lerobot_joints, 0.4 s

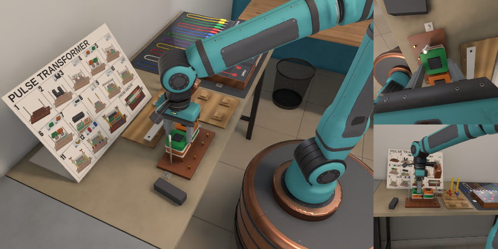R joints -4 -8 119 0 68 123, 555 32 81, 0 0 -100, 88 -48 0, 55. Camera 575 638 726, -5 -71 -70, -100 8 0
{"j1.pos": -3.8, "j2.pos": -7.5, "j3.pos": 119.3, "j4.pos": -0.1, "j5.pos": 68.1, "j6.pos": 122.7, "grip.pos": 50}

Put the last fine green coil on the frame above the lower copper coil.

{"j1.pos": -3.8, "j2.pos": -7.5, "j3.pos": 119.5, "j4.pos": 0.0, "j5.pos": 67.9, "j6.pos": 122.7, "grip.pos": 64}
